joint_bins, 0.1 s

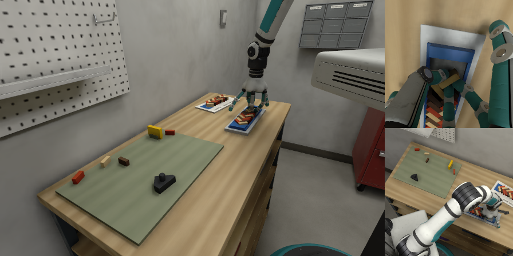R joints -17 50 104 0 27 -165, 550 151 855, 0 0 -100, -100 -5 0, 10, tips 0 -13 147, 93 -31 143, 8 10 146, -8 10 147, -94 -30 143. Torso joints 785. Base. Camera -266 585 1207, 88 -16 -45, -20 -98 -3

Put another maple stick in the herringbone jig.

127 128 128 129 128 128 0 128 128 128 128 128 128 128 128 128 128 128 128 128 128 128 128 128 128 128
